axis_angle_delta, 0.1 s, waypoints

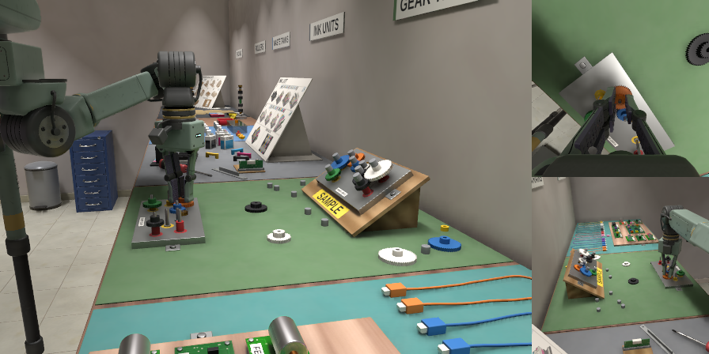R 519 -132 865, 0 0 -100, 82 -58 0, 15. Base. Camera 505 -1003 1102, 21 95 -23, 98 -21 0

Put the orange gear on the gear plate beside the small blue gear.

position: 0.0 0.0 -0.3; rotation: -0.83 -0.56 -0.05 0.2; gripper: 0.0
base: 0.0 0.0 0.0
